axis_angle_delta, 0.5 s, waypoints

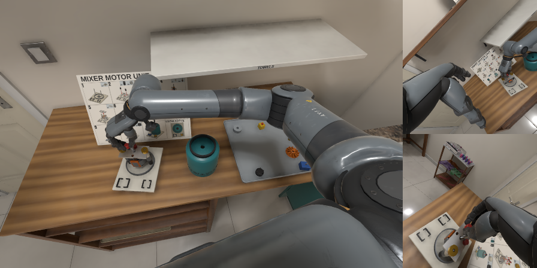R 514 97 1082, 0 4 -100, 10 99 4, 6, tips 17 36 124, 25 59 124, 6 58 124, -14 43 56. L 391 328 1485, 0 1 -100, -94 34 0, 96, tips 17 13 122, 29 -106 123, 6 -107 125, -18 -107 121. Base. Head -20 54. Camera 120 -24 1589, 56 -20 -80, -34 -94 0

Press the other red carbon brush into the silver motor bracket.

right position: 0.0 0.1 -3.4; gripper: 0.0; thumb: 0.2 1.4 -0.4; index: -0.1 -0.8 -0.3; middle: 0.0 -0.7 -0.3; ring: 0.0 0.0 0.0
left position: 0.0 0.0 0.0
base: 0.0 0.0 0.0
